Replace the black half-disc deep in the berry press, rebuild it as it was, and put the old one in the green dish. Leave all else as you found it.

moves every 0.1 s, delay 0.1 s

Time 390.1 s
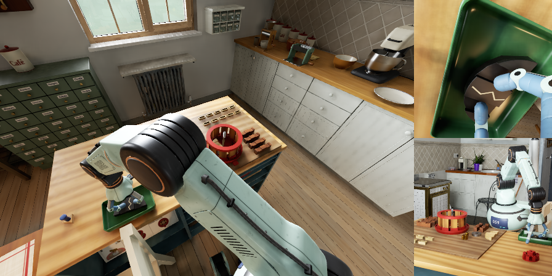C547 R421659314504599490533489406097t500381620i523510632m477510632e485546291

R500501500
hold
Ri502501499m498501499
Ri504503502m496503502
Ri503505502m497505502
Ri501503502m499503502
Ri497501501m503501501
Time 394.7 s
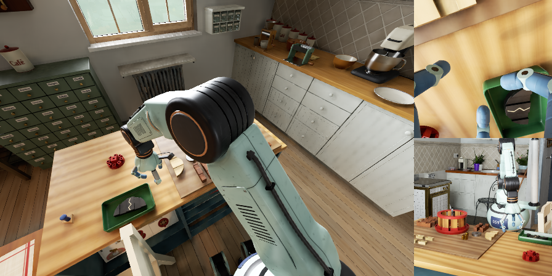C547 R447646341495600493451491413060t500450647i527516633m473516633e505533300

R541496543499540500500
R538497539499533500500t500501500
R529498529499522500500t500496500
R519499520500513500500t500494500
R509499510500505500500t500493500
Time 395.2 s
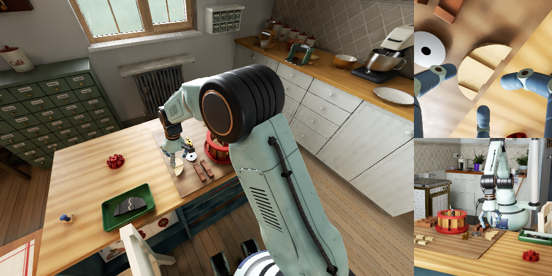C547 R464644359491599494414489450058t500453647i527516633m473516633e514532305

Rt500491500i494496497m506496497
Rt500487500i501500500m500500499
Rt500496500i501500500m499500500
hold
hold
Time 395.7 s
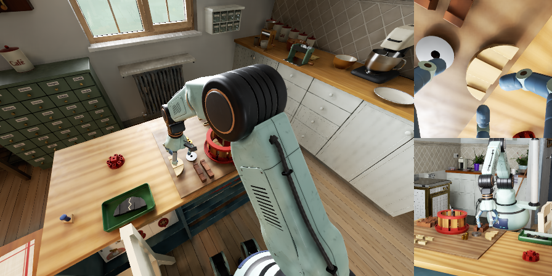C547 R466644360491599495413489452065t500440647i527516632m474515632e515532306

hold
hold
Rt500502500
Rt500503500
Rt500503500
Rt500503500
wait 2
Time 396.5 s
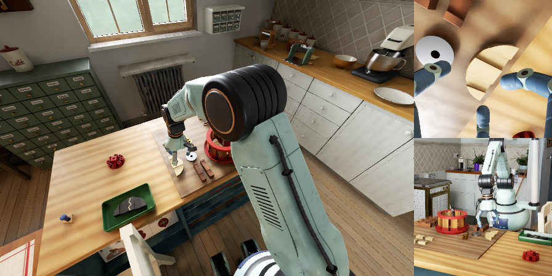C547 R466644360491599495413489451061t500447647i527516633m473516633e515532306

hold
Rt500499500i492495496m508495496
Rt500513500i482490490m518490490
Rt500495500i501501501m499501501
Rt500486501m493504503
Rt500473497
Rt500471493i506503502
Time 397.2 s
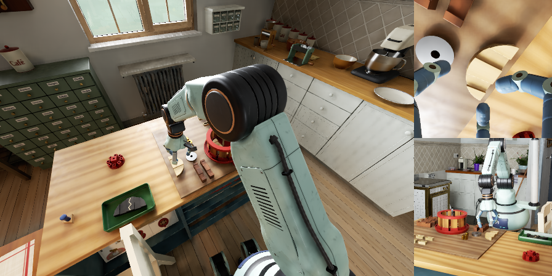C547 R466644360491599495413489451066t500437647i525515632m474515632e515532306

Rt500472489
Rt500478491
Rt500483493
Rt500486494
Rt500488494
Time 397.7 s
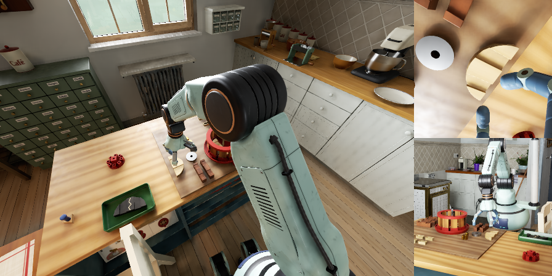C547 R466644360491599495413489451090t500405636i528516633m472516632e515532306

Rt500489494
Rt500490493
hold
hold
R501509500
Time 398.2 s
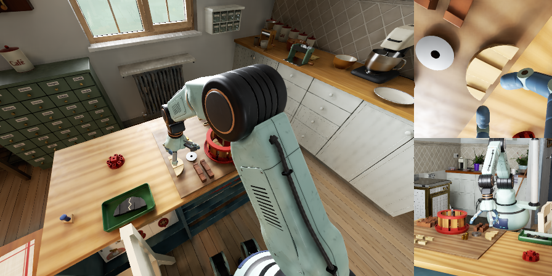C547 R466644360491599495413489451100t500389627i528516633m472516632e515532306

R503519500500501500500
R502524501
R501524500
R500519500
R500513500
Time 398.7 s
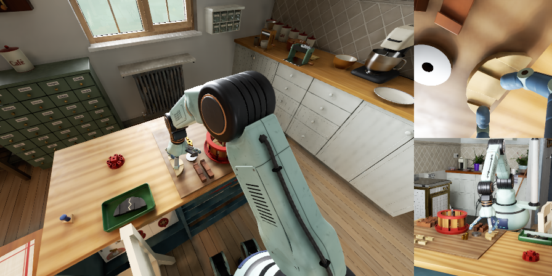C547 R467655360491599494413489452101t500389626i528516633m472516632e513537310

R500506500
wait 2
R500500500
Ri497498502m503498502
hold
Ri496498502m503498502
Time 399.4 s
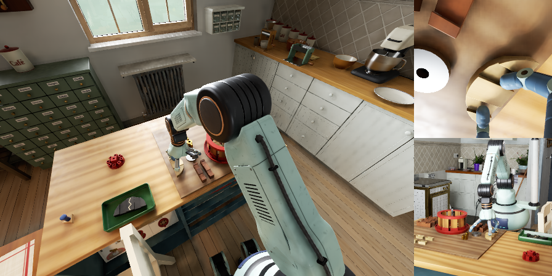C547 R467657361491599495413489452098t500389626i526515634m474515634e512538311

Ri493496496m507496496
Ri493496496m507496496
Rm507496496
Rm507497496
hold
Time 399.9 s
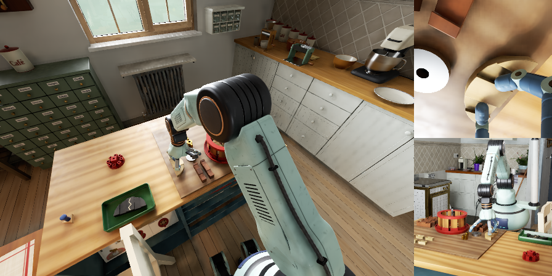C547 R467657361491599495413489452092t500389626i523511633m478511632e512538311

hold
Rm507499497
hold
Rm507500497
hold
R500499500
R500492500
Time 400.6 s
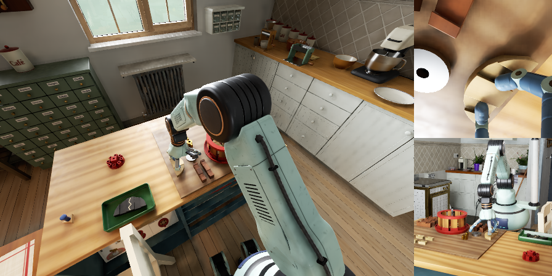C547 R467657361491599495413489452092t500389626i523511633m478511632e513538311

R500482500
R500469500
R501458500
R507449503
R515446507
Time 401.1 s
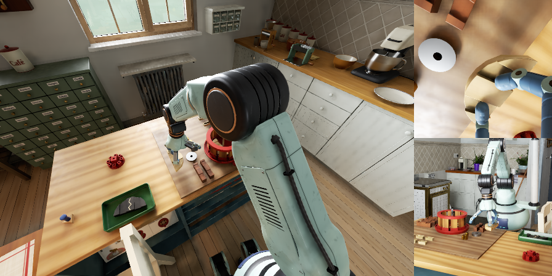C547 R467641361491599495413489452092t500389626i524511633m479511631e516532306

R530456515
R545471522
R553486525
R555495526
R556499526500499499500
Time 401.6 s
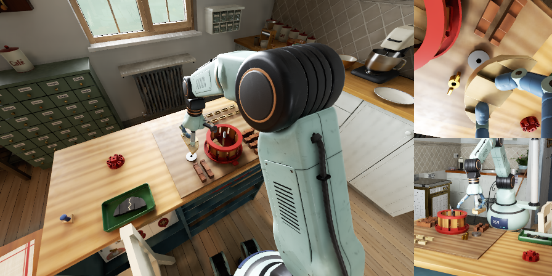C547 R489624371490599495413489452092t500389626i524511633m479511631e527524302

R557499527
R556498527
R556498527
R552499525
R547499522
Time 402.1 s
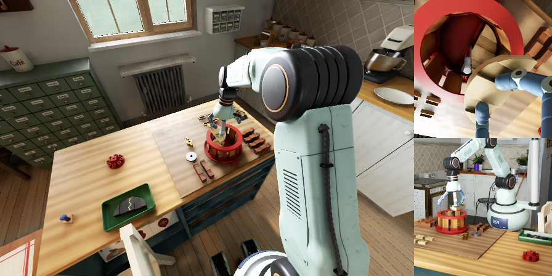C547 R520623386491599494413489451092t500389626i524511633m479511631e538526309

R535499517
R524500511
R511500505
R503500501501500500500
R500500500
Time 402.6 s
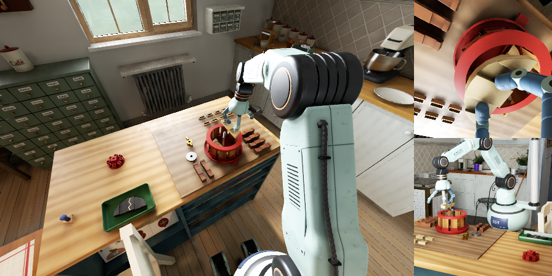C547 R534623392491599495413489451092t500389626i524511633m479511631e544530314

hold
R499501500
R498507500498500499500i496500498m505499498
R497513500496499498500
R497517500
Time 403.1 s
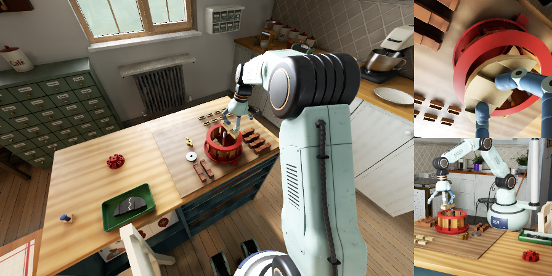C547 R533625392492599493413489451092t500389626i524511633m479511631e544530315

R498518499499500499500i495499498
R499516498m504500498
R499514499
R499509500
hold
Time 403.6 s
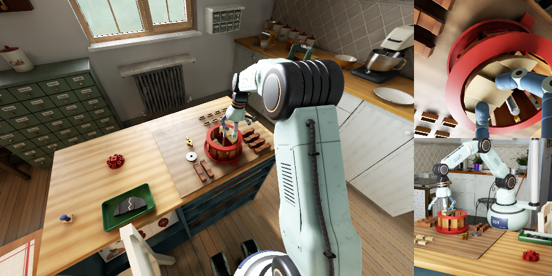C547 R533634392493599491413490451092t500389626i524511633m479511631e543534318

hold
hold
hold
R501510500
R501521500
R500527501
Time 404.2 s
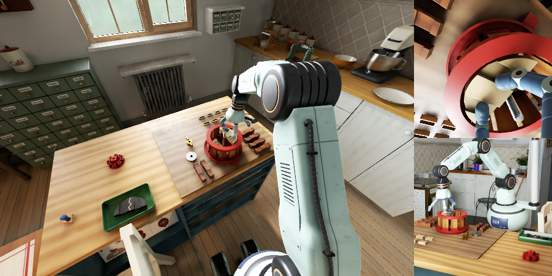C547 R533638392493599491413490451092t500389626i524511633m479511631e543536320

R500529500
R500526500501499500500
R500520500
R500514500
R500510499
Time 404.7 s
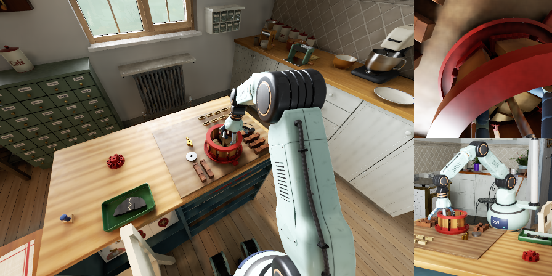C547 R533651392493599492414490450092t500389626i524511633m479511631e542541324

R499507499
R499505500
R500503500
hold
hold
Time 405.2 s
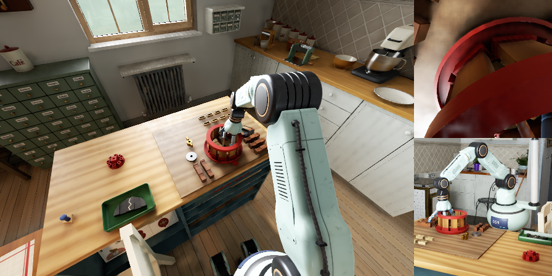C547 R532653392493599492414490450092t500389626i524511633m479511631e542542325

Ri502501499m498501499
Ri504503502m496503502
Rt500500501i503505502
Ri503504502m496503502
Rt500501501i501502502m496503502
Rt500501501i501500501
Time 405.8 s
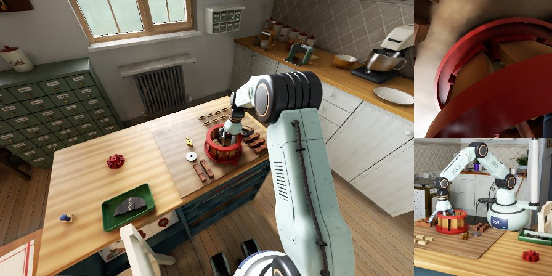C547 R532653392493599492414490450097t500390629i527515635m475514633e542542325

Rt500502502
Rt500502502i501500501m499501501
Rt500501501m499500501
Rt500498498i501500501
Rt500495496i501500501
Rm498499501
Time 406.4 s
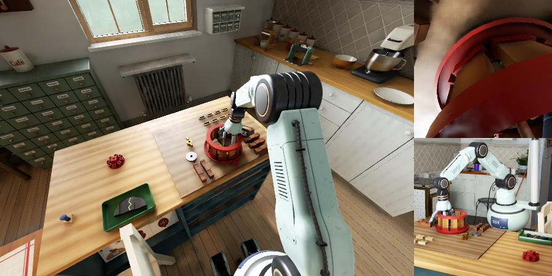C547 R532653392493599492414490450099t500391629i528515636m473515634e542542325

R500500500
R500496500t500497497i501500501
R500490500t500497497i502500501m498501501
R500478500i498499501m503500501
R500467500m503500501
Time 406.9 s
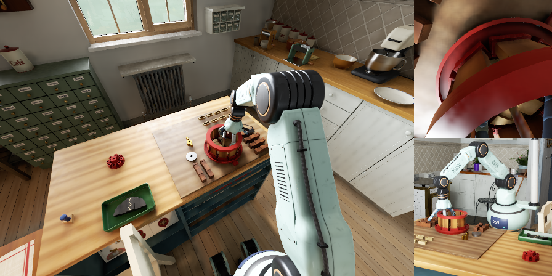C547 R532650391493599492414490450104t500386625i529515637m471515635e542541324

R500456500t500499499i497500501m503500501
R500448500t500499499i497500501m502499501
R500454500m502499501
R500467500t500499499i498499501m502499501
R499484501t500499499i498499501m502499501
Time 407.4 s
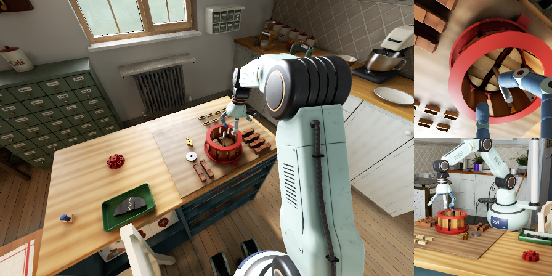C547 R532626392493599492414490450100t500384624i526515638m475514637e543532316

Rt500499499i498499501m502499501
R500500500t500499499i498499501m502499501
Rt500499499m502499501
R500500500t500499499i500500501
Rt500499499m501500501
R506503499500504500500t500536523i506504496m494504496
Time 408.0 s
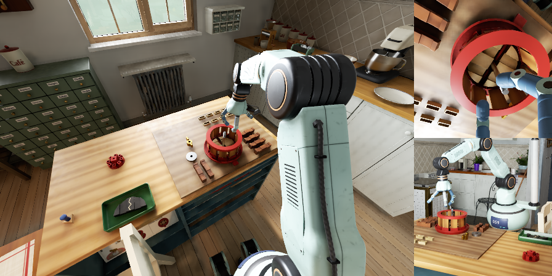C547 R532624392493599492414490450098t500382622i524514640m477513639e543531315

R517507496499512499500t500548525m493504496
R528511493499523498500i505503495
R537514491500535496500t500529506i501500496m498501497
R540515491500542495500t500523501i499499497
R538515491500544495500t500521500
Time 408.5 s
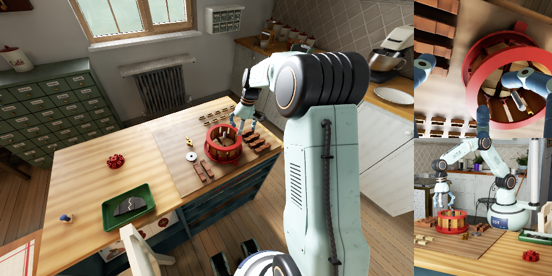C547 R544628389494600494402493483075t500430646i529517635m471516635e547529314

R537515491500544495500t500517500i500500499
R537514491500545496500t500512499
R538514491501545497500t500512494
R540516490501544497500t500511492
R537515491501536497500t500509491
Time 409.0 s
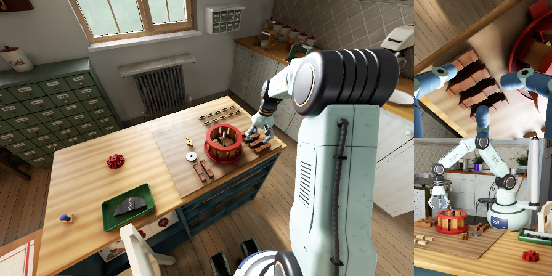C547 R567637384498600498427499569054t500458644i528516633m472516633e556528312

R528511494501523498500t500507492
R517506496501512499500t500505495i499499500m501500500
R507503498500505499500t500505499i493496497m507496497
Rt500499502i500500499m500500499
Rt500501498i500500499m500500499
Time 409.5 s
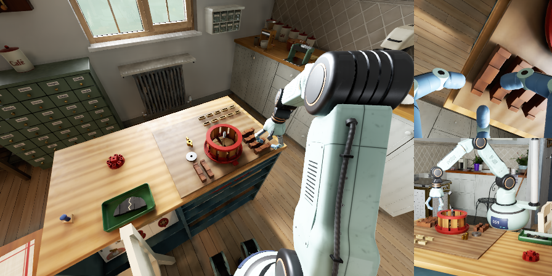C547 R578642381500600500452500588046t500468635i526515633m474515633e559528313

Rt500499497i504502501m496502501
Ri502501501
hold
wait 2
Rt500478509
hold
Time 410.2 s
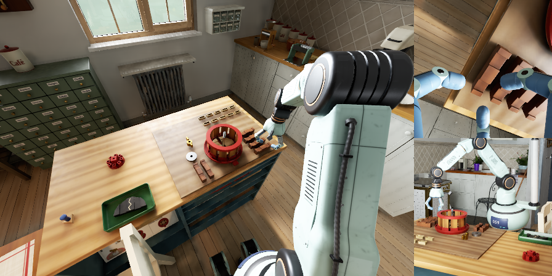C547 R578642381500600500452500588048t500467633i527516632m472516632e559528313

Rt500478508
Rt500487504
hold
Rt500495502
Rt500494502
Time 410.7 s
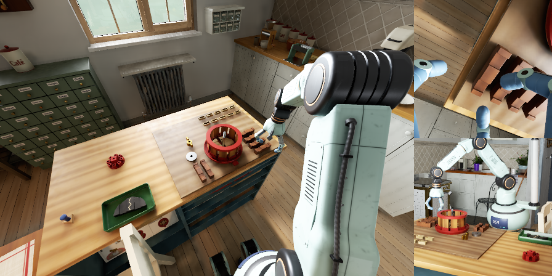C547 R578642381500600500452500588066t500440644i527516632m472516632e559528313

Rt500492502
Rt500493502
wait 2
R500509500
R500518500
R500523500t500499500
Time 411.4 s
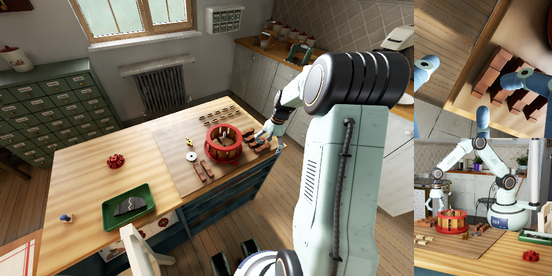C547 R578646381500600500452500588072t500431647i527516632m472516632e559530314

R500523500
R499518500t500498500
R499512500
R500506500
hold
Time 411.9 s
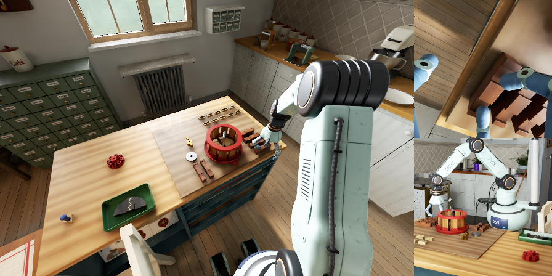C547 R578654381500600500452500588074t500429647i527516632m472516632e560534318

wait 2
Ri497498502m503498502
hold
Ri493496497m507496497
Ri493496497m507496497
Ri493496496m507496496
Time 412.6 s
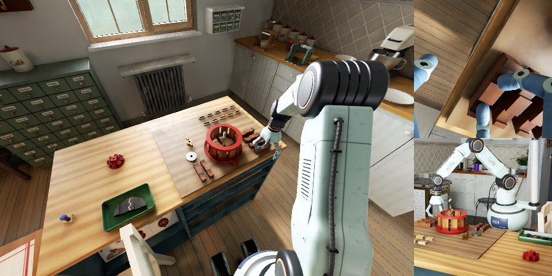C547 R578654381500600500452500588066t500429647i523513632m477513632e560534318

Ri493497496m507496496
Rm507497496
Rt500501500m507498496
Rt500502500m507500497
hold
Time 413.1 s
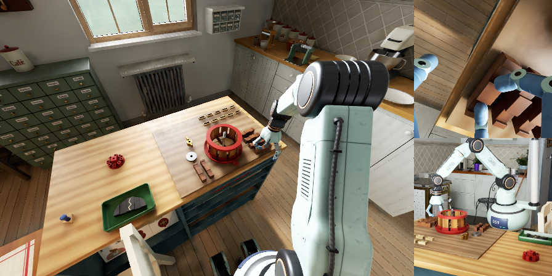C547 R578654381500600500452500588064t500430647i522511631m477510631e560534318

hold
R500492500
R500483500i496500498m504500498
R500471500
R497460500
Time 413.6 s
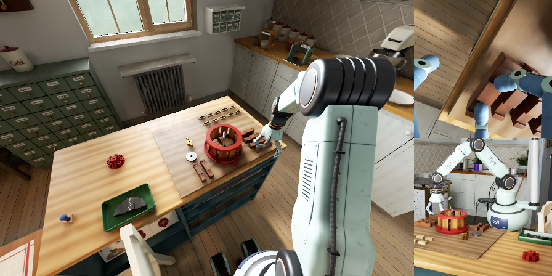C547 R578649381500600500452500588064t500431647i523511631m477511631e559532316

R487453499
R473453498501500501500
R457467496503499502500
R446483495505499503500
R440494495506500504500
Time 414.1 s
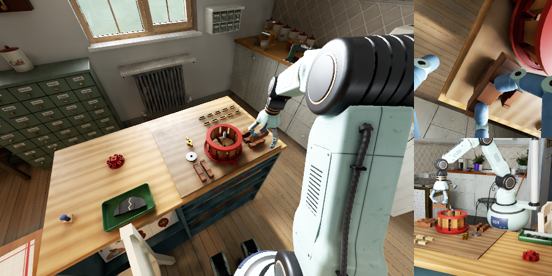C547 R560627380498600505452495587064t500431647i523511631m477511631e551520302

R439499495506500504500
R444501495506499504500
R450501496505499504500
R462500497503500503500
R475501498502500502500
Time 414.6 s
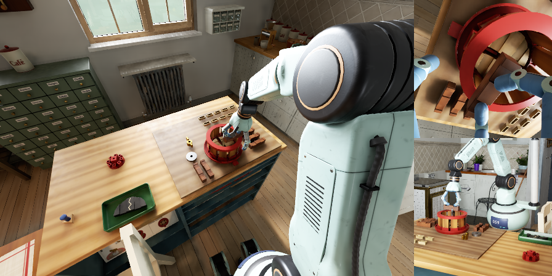C547 R531627378492599514452484586064t500431647i523511631m477511631e543517296

R487501499
hold
hold
hold
hold
